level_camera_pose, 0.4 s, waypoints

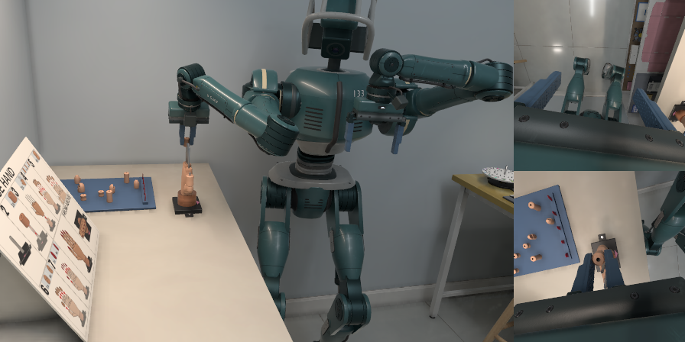R -180 382 1262, -9 95 30, 97 0 26, 17. L 310 306 1061, 0 100 0, -100 0 -6, 110. Base. Camera 586, 3 34 94, 100 -7 0
R455596565491595530597500526017 L577576515500600500400500494110 B500500500

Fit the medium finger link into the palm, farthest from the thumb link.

R455605565491595530597501526009
